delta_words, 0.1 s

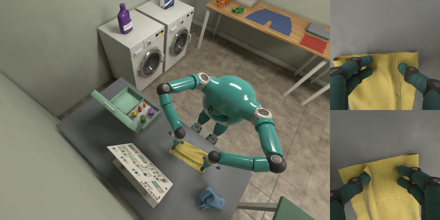R 146 1149 378, 3 100 2, 61 -3 79, 48, tips 0 -36 145, 12 29 146, -12 29 147. L 342 1148 232, 2 100 2, -62 3 -79, 43, tips 0 31 145, 12 -29 147, -12 -29 146. Base. Camera 1967, 4 86 51, 100 -5 0

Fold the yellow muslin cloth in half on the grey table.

R left 2 near 1 tipaway 0 close 15t500512498i500493498m500492498 L near 2 close 1t500500500i500500500m500500500 B500500500
